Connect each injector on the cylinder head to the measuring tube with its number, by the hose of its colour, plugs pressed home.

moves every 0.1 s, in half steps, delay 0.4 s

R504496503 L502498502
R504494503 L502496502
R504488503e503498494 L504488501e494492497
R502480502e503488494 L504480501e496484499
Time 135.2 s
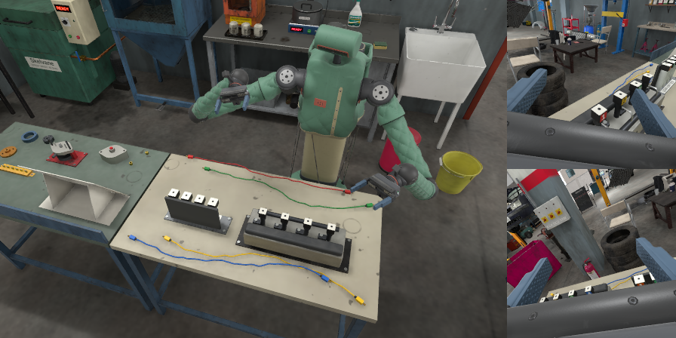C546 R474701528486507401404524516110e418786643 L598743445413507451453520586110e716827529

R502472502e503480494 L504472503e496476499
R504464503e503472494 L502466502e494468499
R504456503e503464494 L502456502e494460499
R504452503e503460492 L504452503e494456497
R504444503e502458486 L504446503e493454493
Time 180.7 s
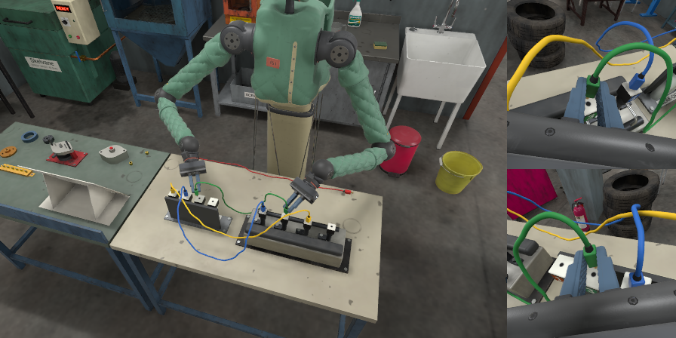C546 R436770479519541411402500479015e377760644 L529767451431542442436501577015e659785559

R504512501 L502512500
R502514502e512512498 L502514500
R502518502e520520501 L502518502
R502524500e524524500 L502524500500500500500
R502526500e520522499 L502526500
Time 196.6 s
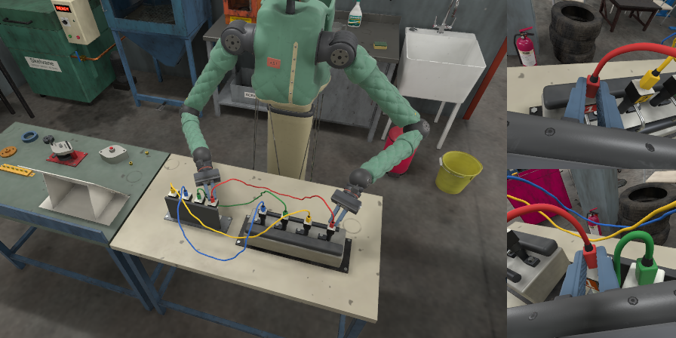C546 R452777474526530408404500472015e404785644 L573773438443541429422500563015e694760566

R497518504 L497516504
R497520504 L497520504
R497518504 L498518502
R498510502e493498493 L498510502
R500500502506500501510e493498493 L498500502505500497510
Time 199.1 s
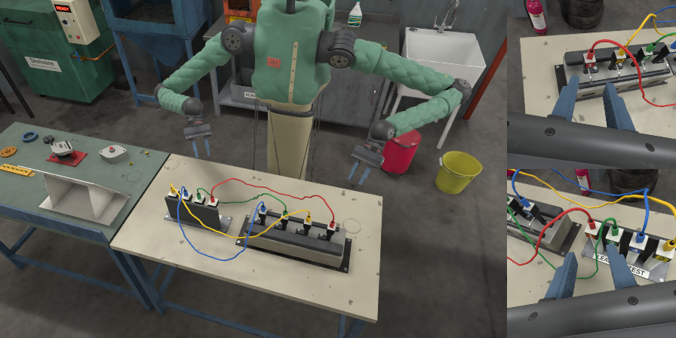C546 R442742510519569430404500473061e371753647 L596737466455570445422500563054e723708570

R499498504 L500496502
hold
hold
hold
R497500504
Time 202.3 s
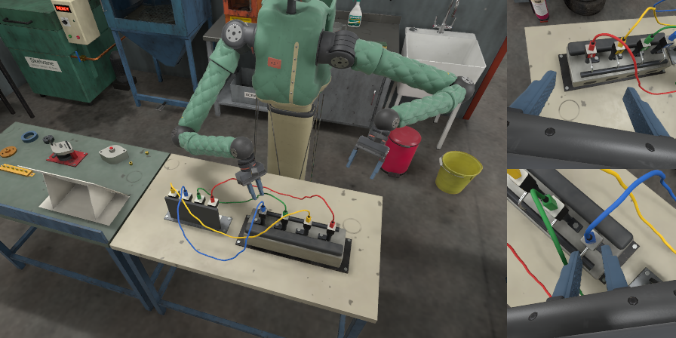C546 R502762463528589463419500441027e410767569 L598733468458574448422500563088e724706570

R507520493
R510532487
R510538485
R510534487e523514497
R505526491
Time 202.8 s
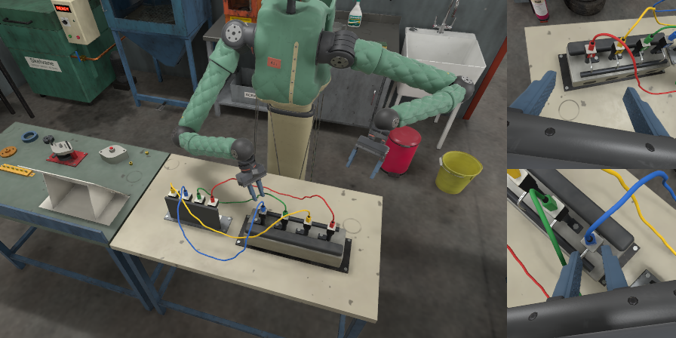C546 R503765462528588462420500441027e410767569 L598733469458574448422500563088e724706570

R505518495
R503510496
R502504500
hold
hold
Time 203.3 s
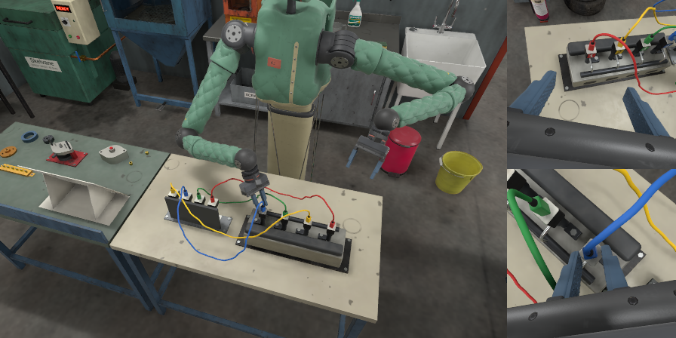C546 R505773459528588462420500441027e414770569 L598733468458574448422500563088e724706570

R498496502500500500474
hold
hold
hold
R497498504
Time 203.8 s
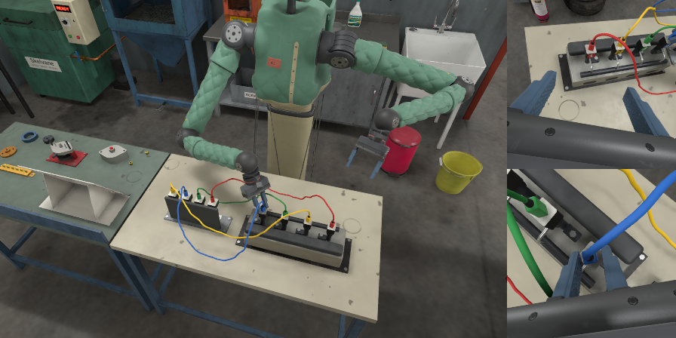C546 R506775458528588462420500441026e414770569 L598733468458574448422500563088e724706570

R498504502
R500510502
R500516502
R500522502
R500526500
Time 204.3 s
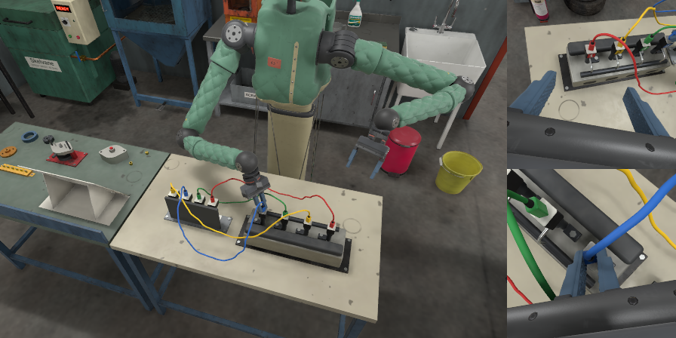C546 R506774458528588462420500440015e414770569 L598733468458574448422500563088e724706569

R500528500
R500530500
R500532500
hold
hold
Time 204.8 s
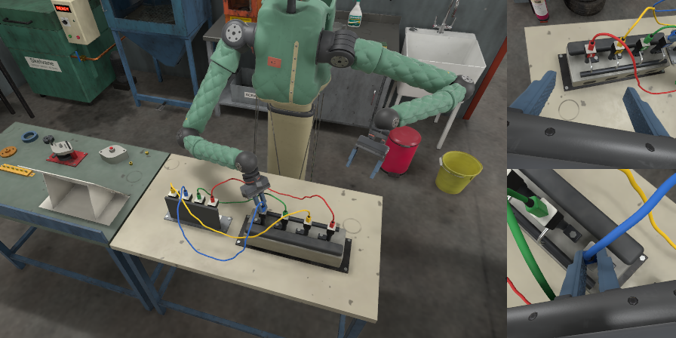C546 R506775458529588461420500440015e414771570 L598733469457574448423500563088e724705569

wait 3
R500538498506502503500
R501540496
R501536496506502503500
R501530496
R501528496
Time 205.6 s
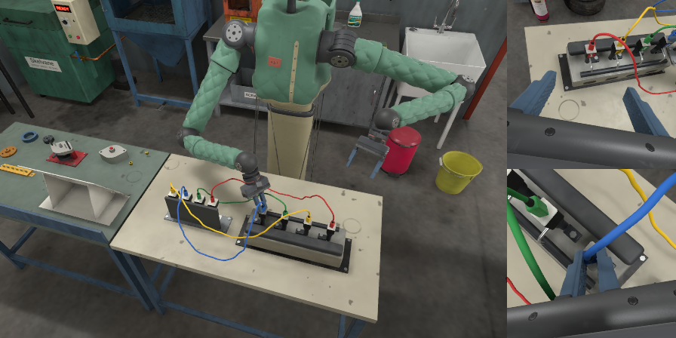C546 R506775458529588461420500441015e414771570 L598733469458574448423500563088e724705569

hold
hold
hold
hold
hold
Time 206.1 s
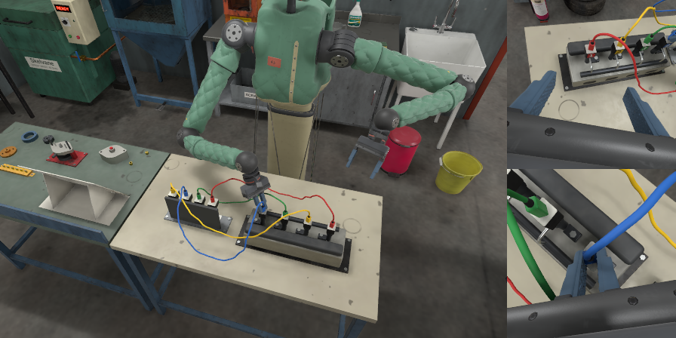C546 R506775458528588462419500441015e414771569 L598733469458574448423500563088e724705568

R498522498
R496518499502500500500
hold
hold
hold
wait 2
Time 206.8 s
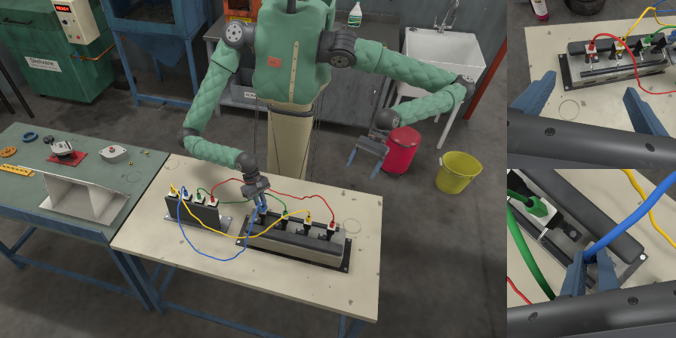C546 R506775458529588462420501441015e414771569 L598733468458574448422500563088e724705569

R498498502500500500500
hold
hold
hold
R499496506
R499496506500500500500
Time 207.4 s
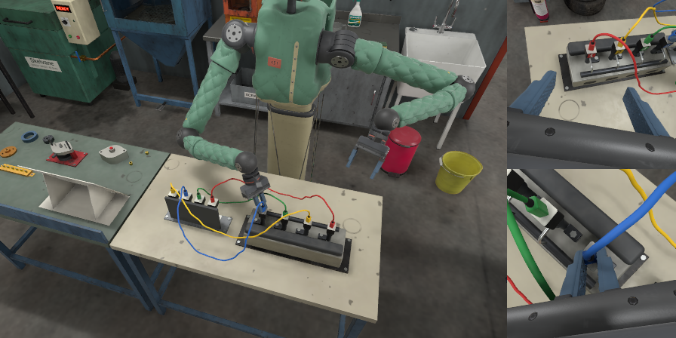C546 R506775458529588462420501440015e414771570 L598733468458574448422500563088e724705569

hold
hold
R499496504
hold
hold
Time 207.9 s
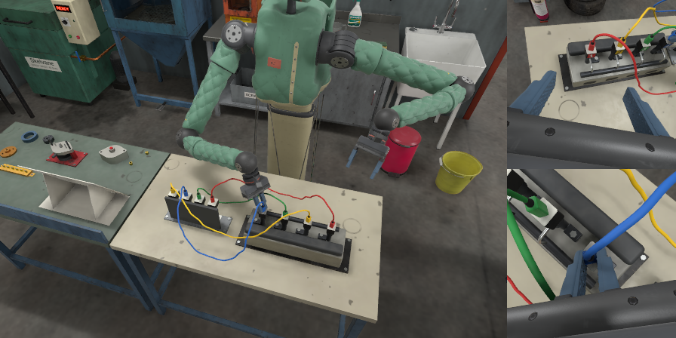C546 R506775458529588462420501440015e414771570 L598733468458574448422500563088e724706569

hold
hold
R499496504500500500510
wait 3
R495496503
R491492507502502502500
R486472514
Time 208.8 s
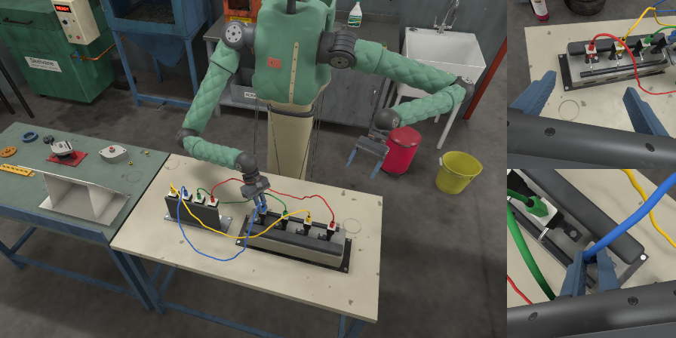C546 R506775458529588462420501440025e414770570 L598733468458574448422500563088e724706570

R480440523
R475418533502500502507
R469410542
R466416552500500500529e474478498
R459430559e470486514
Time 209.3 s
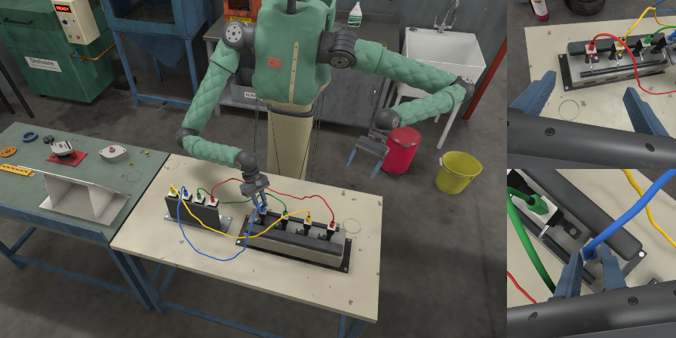C546 R504770460528589463419501441025e411768569 L598733468458574448422500563088e724706569

R459446557500500500514
R469466542
R480480527
hold
hold
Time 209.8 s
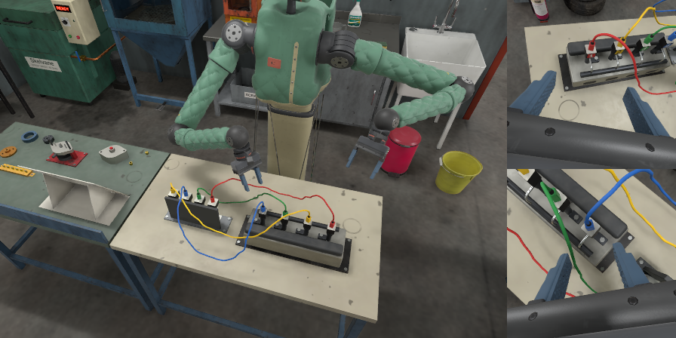C546 R495749473527589463419500441064e402762571 L598733469458574448423500563088e724706570

hold
hold
hold
hold
hold
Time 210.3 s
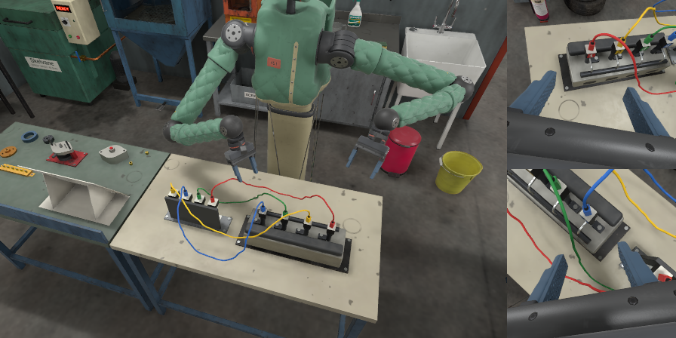C546 R492746477527589463419500441067e399761573 L598733468458574448422500563088e724706570

hold
hold
hold
hold
hold
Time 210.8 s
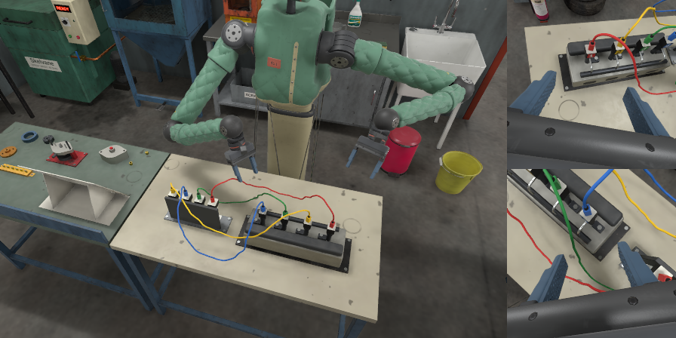C546 R492746477527589463419500441067e399761573 L598733469458574448422500563088e724706570

hold
hold
hold
hold
hold
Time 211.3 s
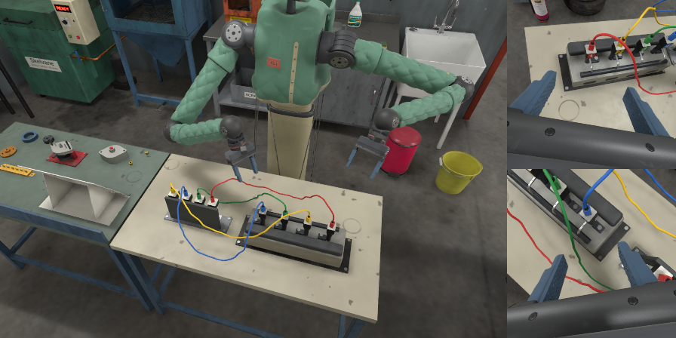C546 R492746477527589463419500441067e399761573 L598733468458574448422500563088e724706570

done
